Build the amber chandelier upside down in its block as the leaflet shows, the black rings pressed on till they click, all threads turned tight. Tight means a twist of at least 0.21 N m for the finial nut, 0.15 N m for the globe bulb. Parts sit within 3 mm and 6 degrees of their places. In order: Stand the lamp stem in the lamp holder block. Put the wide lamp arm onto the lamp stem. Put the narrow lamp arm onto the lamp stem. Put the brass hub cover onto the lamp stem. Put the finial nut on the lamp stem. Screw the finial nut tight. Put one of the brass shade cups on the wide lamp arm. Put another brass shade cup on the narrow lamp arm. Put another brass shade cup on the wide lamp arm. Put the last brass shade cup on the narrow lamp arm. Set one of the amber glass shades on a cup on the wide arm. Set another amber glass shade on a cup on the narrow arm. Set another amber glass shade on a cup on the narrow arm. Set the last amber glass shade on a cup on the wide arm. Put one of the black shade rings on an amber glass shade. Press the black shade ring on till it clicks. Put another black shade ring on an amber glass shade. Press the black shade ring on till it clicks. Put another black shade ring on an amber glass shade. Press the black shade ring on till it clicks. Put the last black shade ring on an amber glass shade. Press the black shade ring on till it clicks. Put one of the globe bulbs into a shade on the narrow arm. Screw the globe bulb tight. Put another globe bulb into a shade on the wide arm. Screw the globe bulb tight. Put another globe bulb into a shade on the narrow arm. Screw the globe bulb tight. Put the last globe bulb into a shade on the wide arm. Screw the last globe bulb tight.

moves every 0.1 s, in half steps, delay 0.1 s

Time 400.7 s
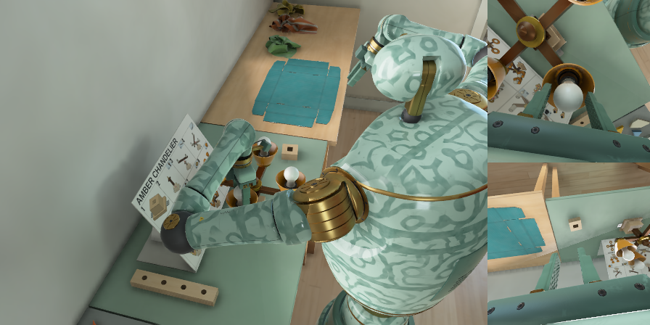C541 R586682559453588508486501401031e674646520 L493714457500600500536500407058e461677395

L500498500500390500500e491476498
L498498499500390500500
L500500497500390500500
L501500498501390498500
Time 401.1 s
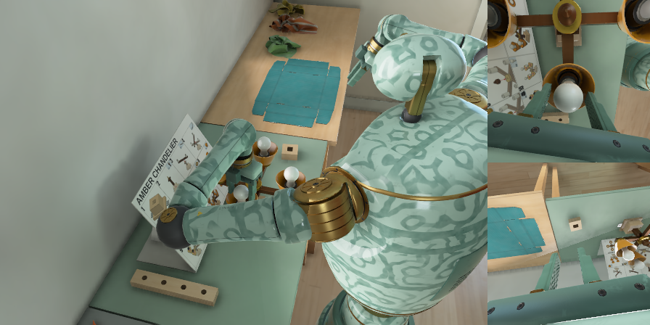C541 R586682559452588508486501401031e674646520 L493714457500600499589500454058e459671395

L502498501501390498500
L500498500500390500500
L501498498500390500500
L501498498500388500500
